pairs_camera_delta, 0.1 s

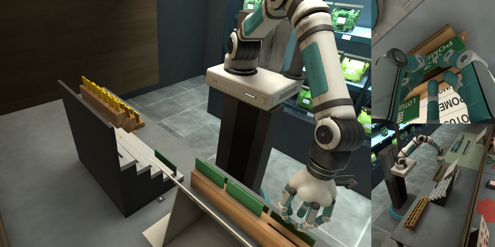R 287 243 616, -13 88 46, -73 23 -64, 31, tips 0 -24 146, 23 -7 147, 14 19 146, -14 19 147, -22 -8 147. Base. Camera 627, 3 -84 -55

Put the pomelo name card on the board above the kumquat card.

position x=+0 y=+2 z=+2 grip=+1 thumb thumb_x=+0 thumb_y=-1 thumb_z=+0 index index_x=+0 index_y=+0 index_z=+0 middle middle_x=+0 middle_y=+0 middle_z=+0 ring ring_x=+0 ring_y=+1 ring_z=+0 little little_x=+0 little_y=+0 little_z=+0 | base forward=+0 left=+0 turn_left=+0.0
